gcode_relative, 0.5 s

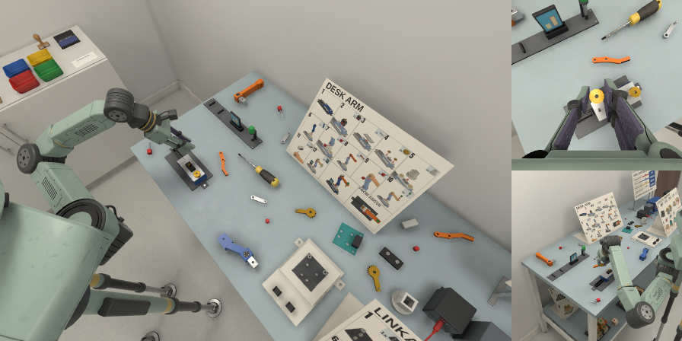R 592 -71 117, 24 -41 -88, -87 -49 -1, 24. Base. Camera 177 -476 795, 47 18 -86, 27 -96 -5

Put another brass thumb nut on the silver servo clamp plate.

G91 G1 X-18.0 Y20.1 Z-31.4 A0.3 B0.0 C-1.4 S0.0
